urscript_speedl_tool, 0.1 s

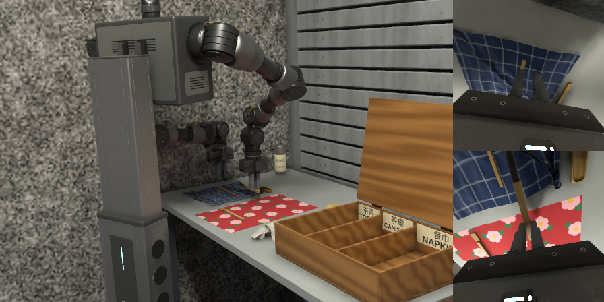R 80 584 2025, 0 100 0, 87 0 49, 11. L -53 579 2216, 2 100 1, 87 -2 49, 18. Base. Camera 639, -1 21 98, 100 6 0

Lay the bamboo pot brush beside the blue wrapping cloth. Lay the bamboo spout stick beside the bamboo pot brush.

speedl(in_tool([0.101, 0.008, 0.003, 0.00, 0.00, 0.00]), a=5) # right
rq_move(255) # right
speedl(in_tool([0.060, 0.080, -0.040, -0.06, 0.00, -0.01]), a=5) # left
rq_move(213) # left
set_base([0.000, 0.000, 0.00])
